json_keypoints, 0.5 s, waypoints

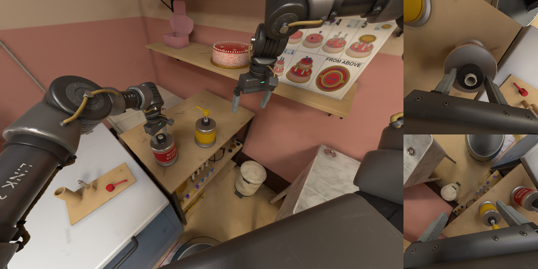R 481 -315 413, 0 0 -100, 0 100 0, 110. L 652 49 176, 0 0 -100, -68 73 0, 63. Camera 127 -23 708, 66 -20 -73, -29 -96 0
{"right": {"points": [481.3, -314.7, 533.3, 481.2, -379.7, 413.3, 481.3, -249.7, 413.3]}, "left": {"points": [651.8, 48.5, 296.3, 623.3, 79.1, 176.5, 679.7, 18.8, 176.1]}}

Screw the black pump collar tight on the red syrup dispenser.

{"right": {"points": [481.0, -314.6, 533.6, 480.9, -379.6, 413.6, 481.0, -249.6, 413.6]}, "left": {"points": [651.6, 47.8, 294.5, 611.6, 59.4, 174.7, 691.0, 36.8, 174.4]}}
